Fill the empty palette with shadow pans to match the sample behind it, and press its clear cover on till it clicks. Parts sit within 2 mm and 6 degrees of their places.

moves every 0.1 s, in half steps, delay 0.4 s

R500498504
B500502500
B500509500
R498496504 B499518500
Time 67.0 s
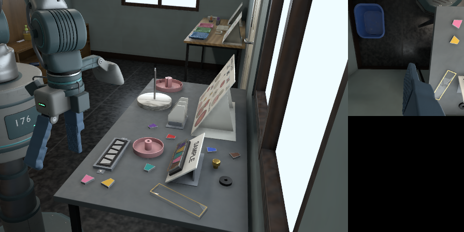C526 R444594385500600500547500588090e390476443

B499526500
B499534500
R500498502 B498542499
B498549499
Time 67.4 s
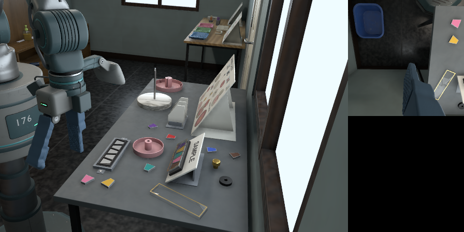C526 R445594387500600500547500588090e391476445

B498556500
B498561500
B498565500
B498568499
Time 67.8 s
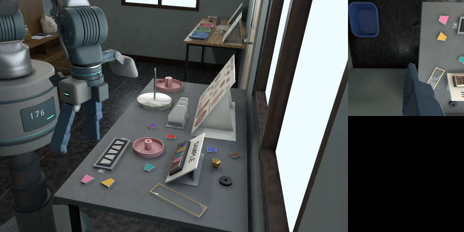C526 R453594404500600500548500588090e400476462

B497570499
B497570500
B497570500
B498569500
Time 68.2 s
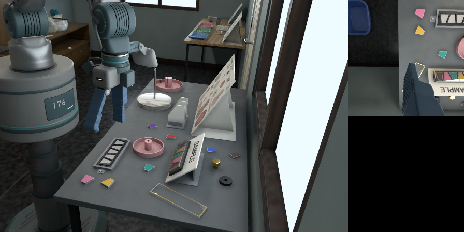C526 R466594429500600500548500588090e412476487

B498566499
B498562499
B497558500
B498552500
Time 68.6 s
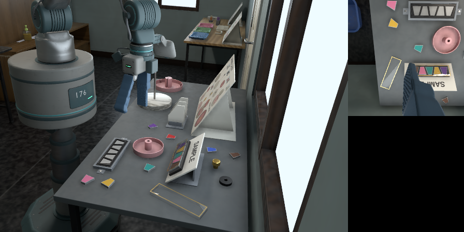C526 R479594456500600500548500588090e425477514

B498545500
B499538500
B499530500
B499522499
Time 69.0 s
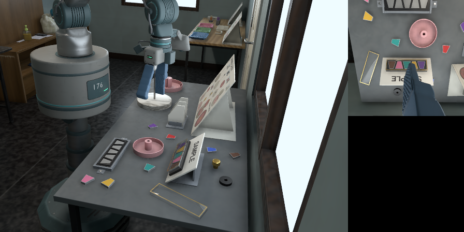C526 R490594478500600500548500588090e436476536

B499513499
hold
hold
B500500500
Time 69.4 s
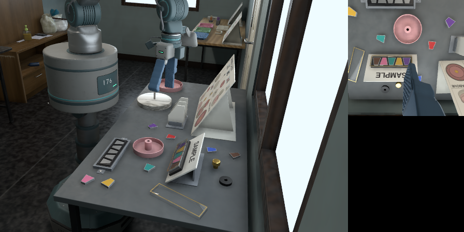C526 R496594490500600500548500588090e442476549

hold
hold
Re502508500
R498496502e500512502
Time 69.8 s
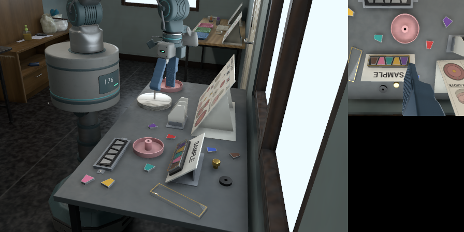C526 R496594491500600500548500588090e443476550

Re498516504
Re498516504
R500496504e498518504
Re498520506
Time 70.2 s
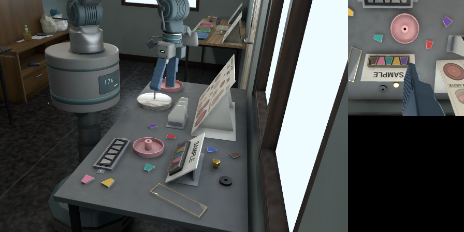C526 R496594491500600500548500588090e443477550

R500496504e496524506
Re496526506
Re496526506
Re496528508
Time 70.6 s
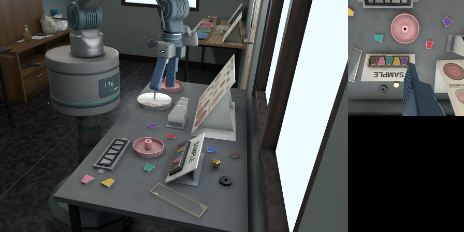C526 R496594491500600500548500588090e441480552

Re494532508
Re494534508
Re494534508
Re496534508
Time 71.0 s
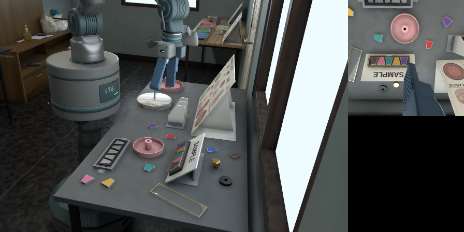C526 R496594491500600500548500588090e439485554

Re496536506
Re496536506
Re496536506
Re498536504
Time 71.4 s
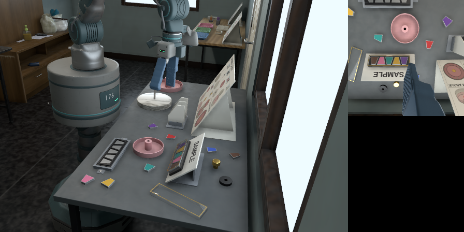C526 R496594491500600500548500588090e437492556

Re498536504
Re498538504
Re498540504
Re498540504
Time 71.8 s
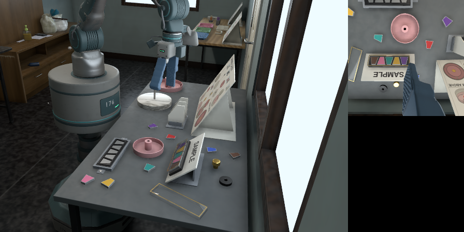C526 R496594491500600500548500588090e435499558

R500498502e500540502
Re500540502
Re500540502
Re500540502
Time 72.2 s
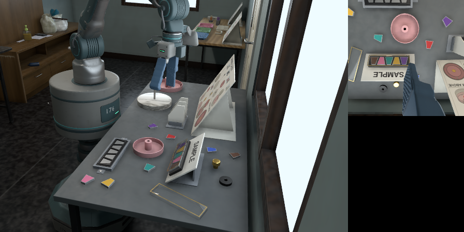C526 R496594491500600500548500588090e434504559

Re500540500
Re502540500
Re502542500
Re502536498
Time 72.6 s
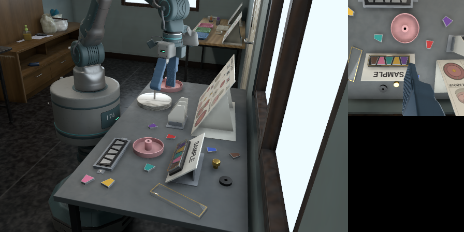C526 R496594491500600500548500588090e433514561

R498500502e504528498
Re504522496
Re504520496
hold
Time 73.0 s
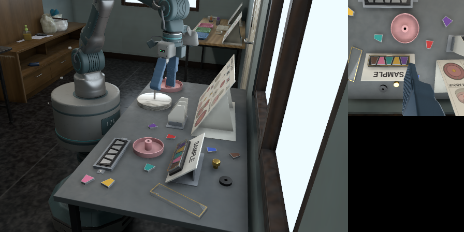C526 R496594491500600500548500588090e432522561

Re504514496
hold
hold
hold
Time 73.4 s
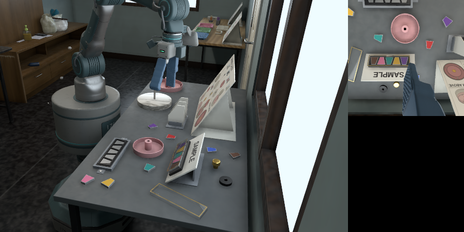C526 R496594491500600500548500588090e432525561

hold
R500498502500526500460
R500498502500554500460
R500498504500574500460
R498498504498586500460
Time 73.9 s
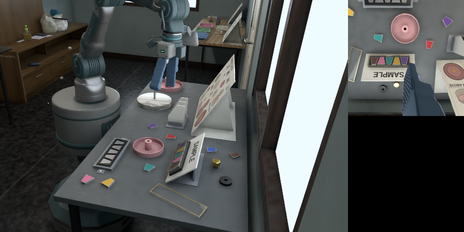C526 R496594491500600500548500588090e432526561

R498498504498592500500
R500498502500592500500
R500498502500592500500
R498498502498592500500
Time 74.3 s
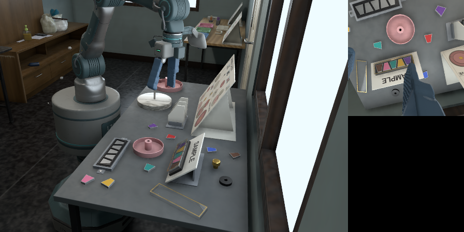C526 R496594491500600500580500560052e432526561

R498496504498592500500
R500496504498592500500
R500498502500592500500
R500498502500590500500
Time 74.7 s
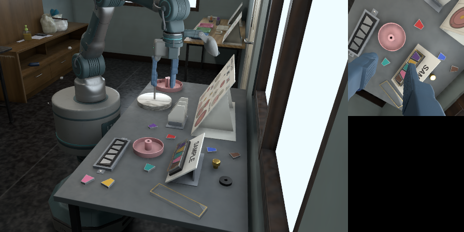C526 R496594491500600500600500494046e433526561

R498498502498580500500
R498498502496564498500
R494494492488540489500
R491498476479522483500
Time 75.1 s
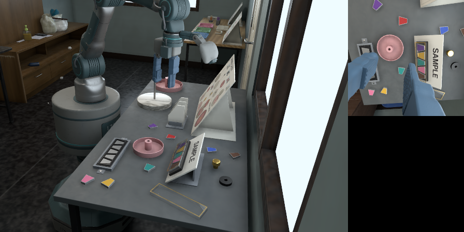C526 R496594491500600501572500431046e433527561

R484518463475518479500
R482548455475520479500
R478568449479524479500
R476578447483526479500
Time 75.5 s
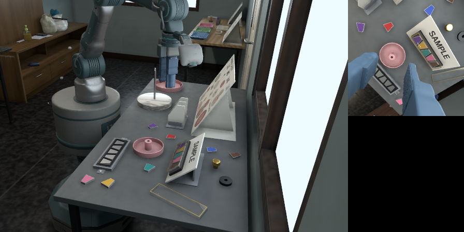C526 R496594489505600494538493408046e429524564

R474582447487530479500
R472582449491532482500
R472582451497534486500
R472584453501536488500
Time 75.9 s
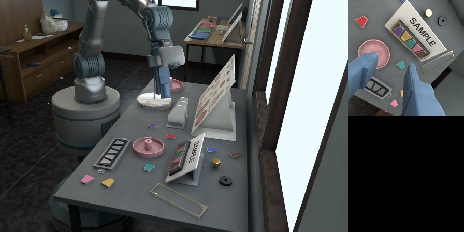C526 R492605479517596477519474406046e423521566

R472588453506536490500
R472588459508536494500
R477582471510536496500
R485572485512534499500
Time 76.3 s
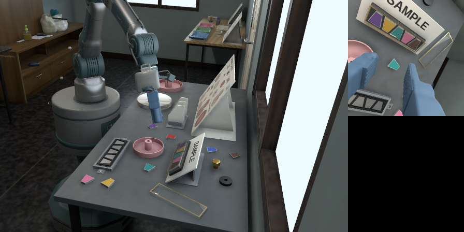C526 R486624467522592468492469405046e424525558

R490556492514530501500
R498540494512524503500
R500520498508514502500
R500504502502506502500
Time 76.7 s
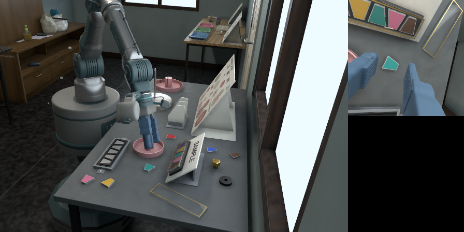C526 R481642459518594469465477409046e429533547

hold
hold
hold
hold
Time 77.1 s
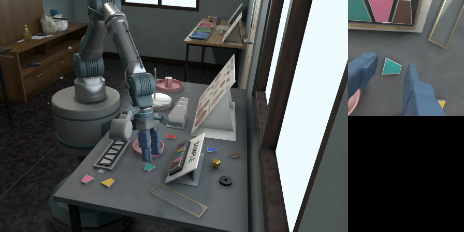C526 R481650458512596475452483414046e431537543

R500496504
R500494504
hold
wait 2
R498520502
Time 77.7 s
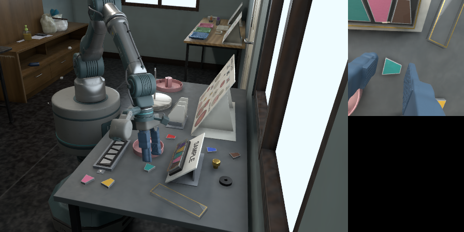C526 R481650458512596474452483414046e431537543

R498540500502498500500
R500542498
R500530498
R500518502
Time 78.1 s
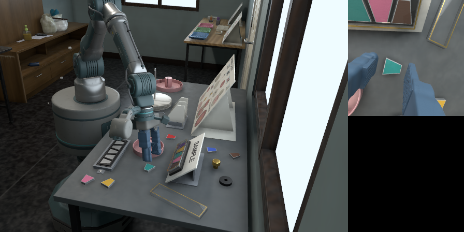C526 R481651458512596474452483414046e432537543

R500512502
R502504502
hold
hold
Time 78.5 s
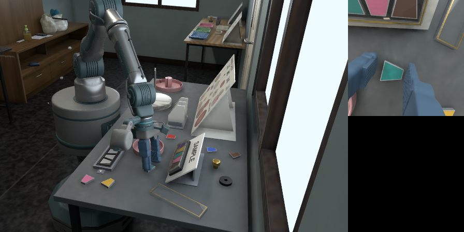C526 R481659457512596475453484413046e433541539

R498496502500500500480
hold
hold
hold
hold
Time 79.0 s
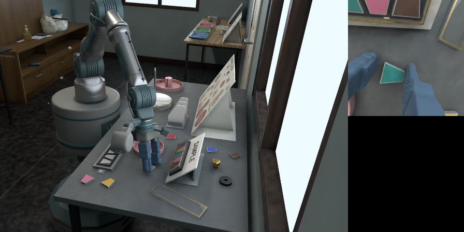C526 R481660457512596475453484413046e434541539

R500488502
R500478504498500500492
R498466506
R496460508
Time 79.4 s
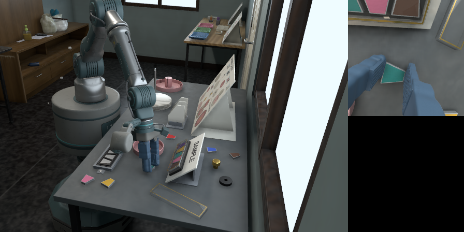C526 R481660457512596475453484413034e434542539

R498470506
hold
hold
hold
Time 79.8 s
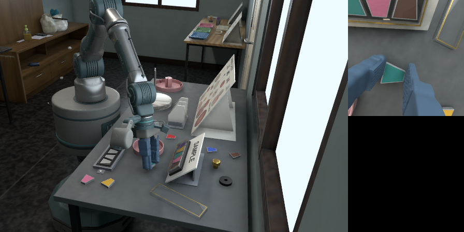C526 R481655458512596474453483414034e432538542

R498490502494490498500
R498482502488480497500
R498474504486472497500
R496472506486468501500
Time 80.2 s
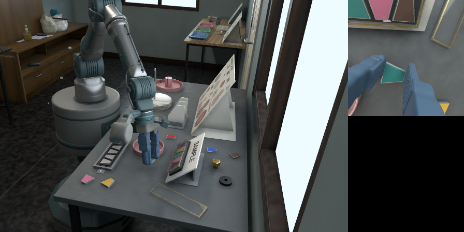C526 R481653458512596475453483414034e432538542

R490472510488468503500
R483472513490468508500
R477476517492466510500
R475484519491466512500
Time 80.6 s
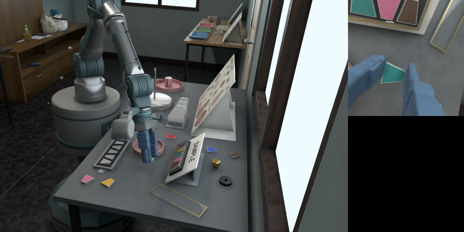C526 R481649458517594469467476409034e429534546

R473486521493466512500
R473488521495468512500
R473490523495468512500
R473492523493466514500
